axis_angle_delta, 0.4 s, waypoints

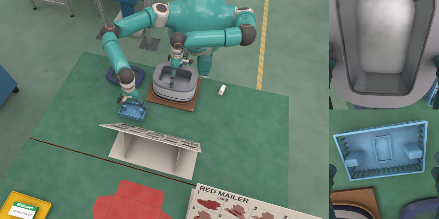R 591 -327 72, -1 0 -100, -27 -96 0, 126, tips 0 -75 145, 12 74 147, -12 74 147. L 424 -114 143, -1 -1 -100, 98 -19 0, 126, tips 0 77 144, 12 -75 146, -12 -75 146. Base. Camera 1225 -101 1100, -52 -4 -86, -9 100 0

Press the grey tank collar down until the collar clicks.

right position: 0.2 0.0 -1.8; gripper: 11.1; thumb: 0.0 0.9 0.1; index: 0.0 -0.6 0.1; middle: 0.0 -0.6 0.1
left position: 0.0 0.1 1.0; rotation: 0.59 -0.79 -0.17 0.6; thumb: 0.0 -0.3 0.2; index: 0.0 0.2 0.1; middle: 0.0 0.1 0.1
base: 0.0 0.0 0.0
